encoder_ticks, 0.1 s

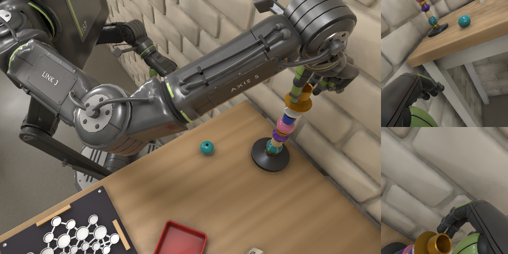R joints 93 37 -63 62 88 -82 -15, 623 -240 1165, -1 -2 -100, 77 64 -2, 37, tips 15 19 124, 24 72 125, 7 71 124, -10 41 59, -22 41 52. L joints -25 3 -31 137 -1 -61 1, 289 -8 862, 16 -28 -95, -87 41 -27, 96, tips 15 12 123, 21 -106 124, 4 -106 125, -13 -107 122, -28 -104 102. Torso joints 455. Base. Camera 434 -613 1553, -6 56 -83, 99 11 1
3109,2472,1327,2758,3047,1117,1872,37,15,19,124,24,72,125,7,71,124,-10,41,59,-22,41,52,1764,2077,1700,3603,2038,1359,2060,96,15,12,123,21,-106,124,4,-106,125,-13,-107,122,-28,-104,102,455,0,0,2048

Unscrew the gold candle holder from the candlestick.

3119,2499,1281,2886,2895,1130,2243,22,15,30,125,23,63,125,7,64,125,-10,40,66,-21,39,60,1765,2078,1701,3602,2041,1360,2060,96,15,12,123,21,-106,124,4,-106,125,-13,-107,122,-28,-104,102,456,0,0,2048
